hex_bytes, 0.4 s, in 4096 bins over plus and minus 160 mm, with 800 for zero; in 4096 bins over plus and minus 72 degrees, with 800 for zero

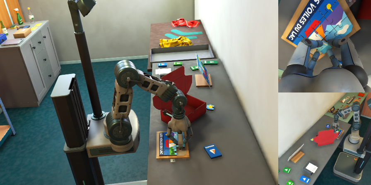R 107 982 1102, 0 100 0, 100 0 -6, 24, tips 0 -20 158, 26 0 158, 0 23 158, -38 0 158. Base. Camera 1022, -6 52 85, 99 11 0

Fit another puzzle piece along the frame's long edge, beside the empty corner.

800800843800800800F15800800800800800800800800800800800800800800800
